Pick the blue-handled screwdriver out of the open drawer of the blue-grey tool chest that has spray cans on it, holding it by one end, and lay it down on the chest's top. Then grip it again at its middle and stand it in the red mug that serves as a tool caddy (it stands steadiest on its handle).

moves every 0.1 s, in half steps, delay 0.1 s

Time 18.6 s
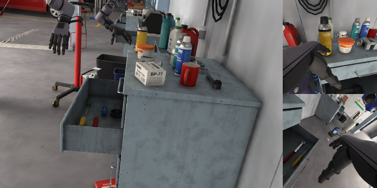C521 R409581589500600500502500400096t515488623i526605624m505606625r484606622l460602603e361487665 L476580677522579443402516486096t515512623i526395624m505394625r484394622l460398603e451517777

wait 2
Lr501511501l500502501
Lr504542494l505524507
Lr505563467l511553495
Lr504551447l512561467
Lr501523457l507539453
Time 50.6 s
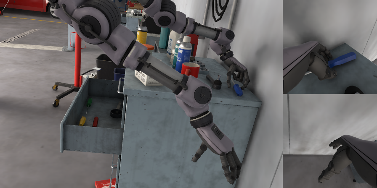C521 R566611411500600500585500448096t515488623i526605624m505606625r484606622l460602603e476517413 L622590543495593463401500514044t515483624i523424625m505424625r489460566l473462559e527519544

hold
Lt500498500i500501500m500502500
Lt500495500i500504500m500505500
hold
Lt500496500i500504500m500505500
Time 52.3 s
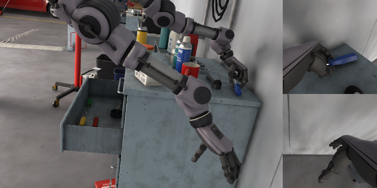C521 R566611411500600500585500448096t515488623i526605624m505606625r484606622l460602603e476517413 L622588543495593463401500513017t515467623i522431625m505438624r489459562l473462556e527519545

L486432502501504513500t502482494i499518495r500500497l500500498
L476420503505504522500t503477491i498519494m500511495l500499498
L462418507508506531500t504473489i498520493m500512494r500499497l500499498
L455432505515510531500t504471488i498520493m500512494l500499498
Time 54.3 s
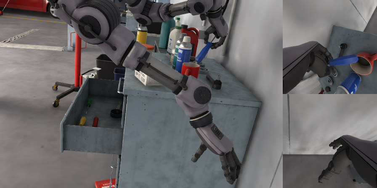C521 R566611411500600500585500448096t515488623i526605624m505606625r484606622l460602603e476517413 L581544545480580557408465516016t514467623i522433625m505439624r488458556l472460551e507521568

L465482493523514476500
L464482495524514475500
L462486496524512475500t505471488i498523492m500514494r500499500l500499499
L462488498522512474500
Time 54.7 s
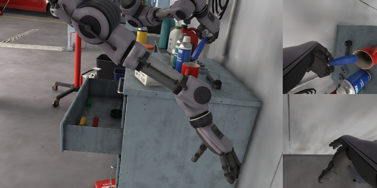C521 R566611411500600500585500448096t515488623i526605624m505606625r484606622l460602603e476517413 L573539543504568573404482522016t514467623i522433625m505439624r488458556l472460551e498526570

L463490500522512474500
L466492501521512476500
L470498501518510482500
L479510502516506485500
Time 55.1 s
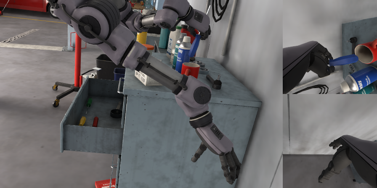C521 R566611411500600500585500448096t515488623i526605624m505606625r484606622l460602603e476517413 L566537543522553582404496529016t515468623i522433625m505440625r488457556l472460550e486533570

L486520502511504491500
L492518501507502495500
L496508502503502497500
L500504500
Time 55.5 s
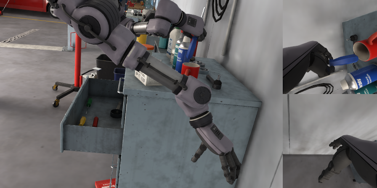C521 R566611411500600500585500448096t515488623i526605624m505606625r484606622l460602603e476517413 L563540544528546585405500531016t515468623i522433625m505440625r488457556l472460550e476538568

L500502500502500499500
hold
hold
hold
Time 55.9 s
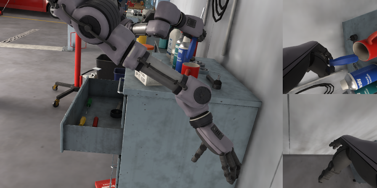C521 R566611411500600500585500448096t515488623i526605624m505606625r484606622l460602603e476517413 L563540544529544585405500532016t515468623i522433625m505440625r488457556l472460550e475539567

hold
hold
L502498499
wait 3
L504502498495496493500
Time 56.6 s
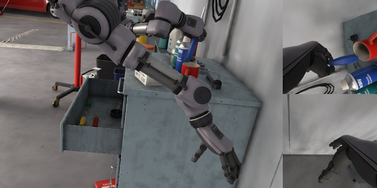C521 R566611411500600500585500448096t515488623i526605624m505606625r484606622l460602603e476517413 L563540544528545585405500532016t515468623i522433625m505440625r488457556l472460550e475539567

L507506497493492488500
L507524497492492486500
L507542497492494486500t505470488i498524491
L504560498
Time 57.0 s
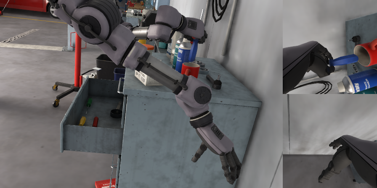C521 R566611411500600500585500448096t515488623i526605624m505606625r484606622l460602603e476517413 L565542543528546584404508527016t515468623i522433625m505440625r488457556l472460550e473543563

L502570499
L500570500500500500500
L500562500
L500548500
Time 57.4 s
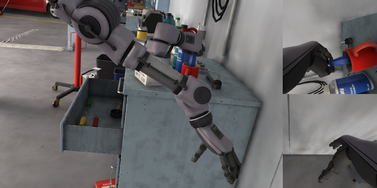C521 R566611411500600500585500448096t515488623i526605624m505606625r484606622l460602603e476517413 L565558543528547584404512525016t515468624i522433625m505440625r488457556l472460550e466547557

L500538500
L500526500
L500516500
L500510500
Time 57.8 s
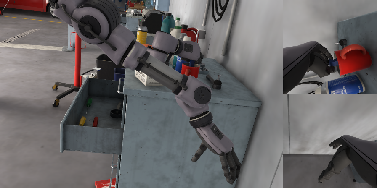C521 R566611411500600500585500448096t515488623i526605624m505606625r484606622l460602603e476517413 L565565543528547584404512526016t515468624i522433625m505440625r488457556l472460550e462549555

L500506500
L500502500
L500502500
hold
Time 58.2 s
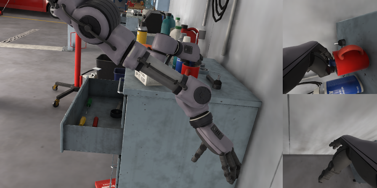C521 R566611411500600500585500448096t515488623i526605624m505606625r484606622l460602603e476517413 L565567543528547584404512526016t515468624i522433625m505440625r488457556l472460550e462549554

hold
hold
Lt503484495i499512496m500507497
L502498499t499500500i500501500m500501500
L502496499t500501500i500499500m500499500
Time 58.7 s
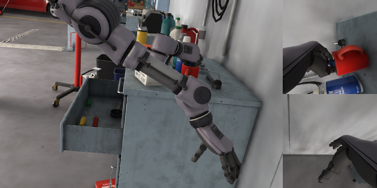C521 R566611411500600500585500448096t515488623i526605624m505606625r484606622l460602603e476517413 L565567543528547584404512526017t515469624i522433625m505440625r488457556l472460550e462549554

L499496498
Lt500500499i500499500m500498500
L499496498t500501500i500499500m500498500
L498490496t500505500i500495500m500494500
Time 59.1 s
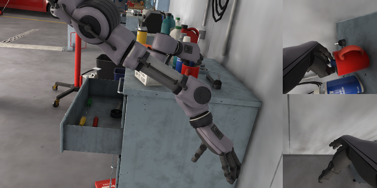C521 R566611411500600500585500448096t515488623i526605624m505606625r484606622l460602603e476517413 L565567543528547584404512526021t515470624i522431626m505439625r488457556l472460550e462550554

L496484491t500509500i501492499m500489500r500502505l500501504
L493476477t500511501i501490500m500487501r500501505
L488464460t500512501i501490500m500487501r500501505l500501504
L481454443t500512500i501490500m500488500r500501505l500501504
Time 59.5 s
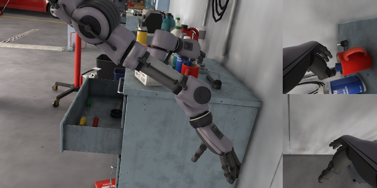C521 R566611411500600500585500448096t515488623i526605624m505606625r484606622l460602603e476517413 L564563540528547584404512526037t515478624i523424625m505429625r488458559l472460553e462551551

L477448432t500512500i501489500m500488500r500501505l500501504
L475446428t500511500i501489500m500489500r500501504l500501504
L478450435i501493500
L483456447i500498500
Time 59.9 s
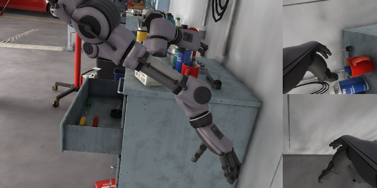C521 R566611411500600500585500448096t515488623i526605624m505606625r484606622l460602603e476517413 L560552526528547584404512526066t515493624i524410625m505414625r489459565l473462558e458558530

L486464456i500502500l500501501
L493480477
L498494494
hold
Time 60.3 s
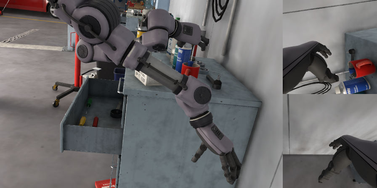C521 R566611410500600500585500448096t515488623i526605624m505606625r484606622l460602603e476517413 L557545517528547584404512526072t515496625i525409625m505410626r489460566l473463560e456559513

hold
hold
hold
hold
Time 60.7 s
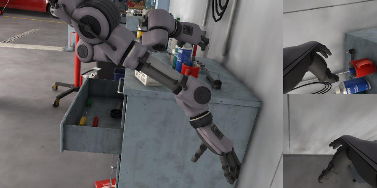C521 R566611411500600500585500448096t515488623i526605624m505606625r484606622l460602603e476517413 L557545517528547584404512526072t515497625i524409625m505410626r489460566l473463560e456559513

hold
hold
hold
hold
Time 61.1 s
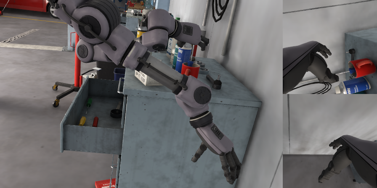C521 R566611411500600500585500448096t515488623i526605624m505606625r484606622l460602603e476517413 L557545517528547584404512526072t515497625i524409625m505410626r489460566l473463560e456559513

hold
hold
hold
hold
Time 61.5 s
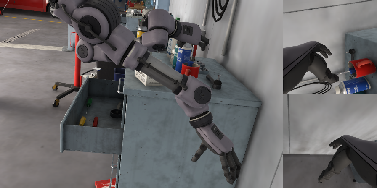C521 R566611411500600500585500448096t515488623i526605624m505606625r484606622l460602603e476517413 L557545517528547584404512526072t515497625i524409625m505410626r489460566l473463560e456559513

hold
hold
hold
hold
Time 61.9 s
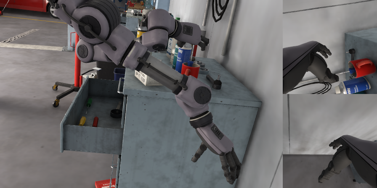C521 R566611411500600500585500448096t515488623i526605624m505606625r484606622l460602603e476517413 L557545517528547584404512526072t515497625i524409625m505410626r489460566l473463560e456559513

hold
hold
hold
hold
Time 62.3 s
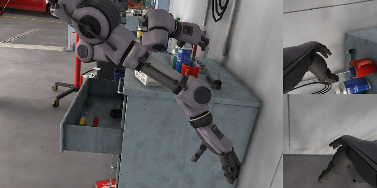C521 R566611411500600500585500448096t515488623i526605624m505606625r484606622l460602603e476517413 L557545517528547584404512526072t515497625i524409625m505410626r489460566l473463560e456559513

done
